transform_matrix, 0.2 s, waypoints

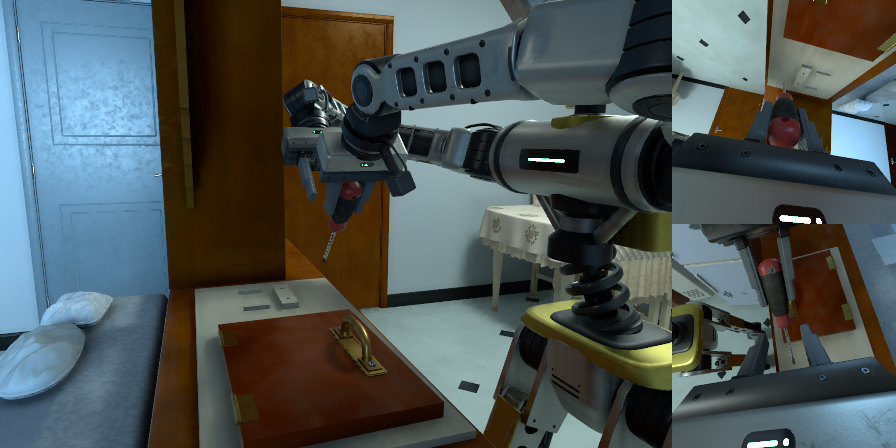R 406 -150 220, -1 68 -73, 100 2 0, 45. L 403 -76 208, 0 -68 -73, 100 1 -1, 33. Base. Camera 619 563 298, -30 -94 -17, -95 30 0
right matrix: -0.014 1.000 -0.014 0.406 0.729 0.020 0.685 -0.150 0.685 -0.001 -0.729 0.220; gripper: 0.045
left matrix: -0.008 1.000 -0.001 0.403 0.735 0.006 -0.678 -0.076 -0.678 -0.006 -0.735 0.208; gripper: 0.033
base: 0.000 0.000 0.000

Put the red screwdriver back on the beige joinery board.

right matrix: -0.014 1.000 -0.014 0.405 0.729 0.020 0.685 -0.147 0.685 -0.001 -0.729 0.217
left matrix: -0.007 1.000 -0.001 0.403 0.734 0.005 -0.679 -0.076 -0.679 -0.006 -0.734 0.208; gripper: 0.000
